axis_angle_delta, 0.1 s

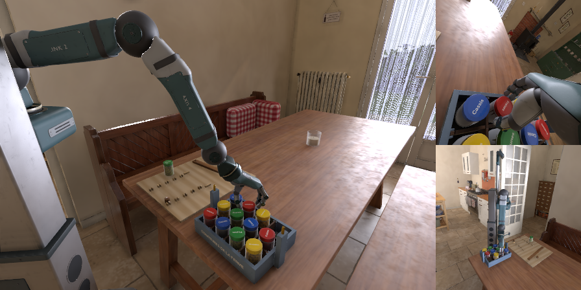R 82 -619 825, 0 0 -100, 1 -100 0, 51, tips 15 13 125, 24 80 126, 6 80 125. Base. Camera -525 -482 1303, 92 -6 -39, -7 -100 -2

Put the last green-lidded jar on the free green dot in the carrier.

position: 0.8 0.2 2.4; rotation: 0.05 -0.01 1.00 0.8; gripper: 5.1; thumb: 0.0 0.0 0.0; index: 0.0 0.0 0.0; middle: 0.0 0.0 0.0
base: 0.0 0.0 0.0
